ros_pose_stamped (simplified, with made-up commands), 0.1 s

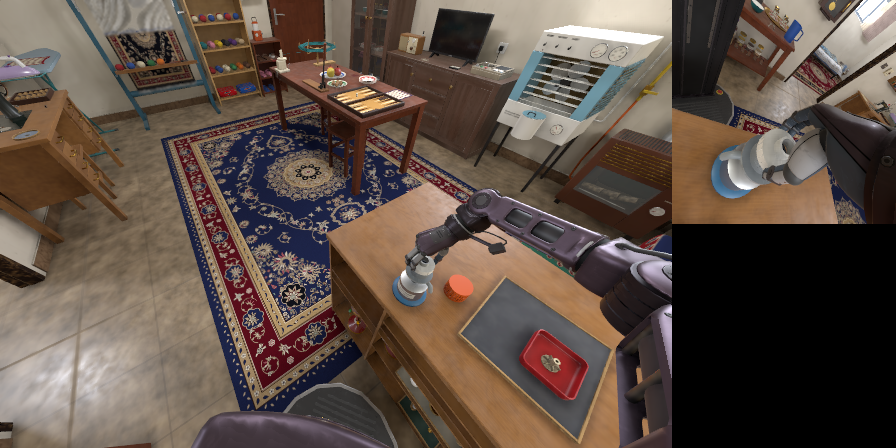R 495 -91 163, 0 0 -100, -49 87 0, 50, tips 13 8 105, 21 70 105, 6 72 105, -9 35 47, -18 35 43. Base. Camera 126 23 669, 63 22 -75, 33 -95 0
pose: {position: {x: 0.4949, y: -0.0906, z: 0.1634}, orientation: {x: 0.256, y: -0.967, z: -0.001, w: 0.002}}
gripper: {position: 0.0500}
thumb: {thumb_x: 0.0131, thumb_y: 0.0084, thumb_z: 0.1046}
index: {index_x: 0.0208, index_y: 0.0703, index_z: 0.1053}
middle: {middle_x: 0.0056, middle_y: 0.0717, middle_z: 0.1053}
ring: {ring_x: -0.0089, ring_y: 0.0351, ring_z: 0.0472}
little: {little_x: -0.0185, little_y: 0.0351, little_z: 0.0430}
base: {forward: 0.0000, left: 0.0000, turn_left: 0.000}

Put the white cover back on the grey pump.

pose: {position: {x: 0.4947, y: -0.0911, z: 0.1517}, orientation: {x: 0.253, y: -0.967, z: 0.003, w: 0.002}}
gripper: {position: 0.0351}
thumb: {thumb_x: 0.0152, thumb_y: 0.0420, thumb_z: 0.0966}
index: {index_x: 0.0189, index_y: 0.0527, index_z: 0.1025}
middle: {middle_x: 0.0052, middle_y: 0.0540, middle_z: 0.1013}
ring: {ring_x: -0.0090, ring_y: 0.0353, ring_z: 0.0469}
little: {little_x: -0.0182, little_y: 0.0351, little_z: 0.0431}
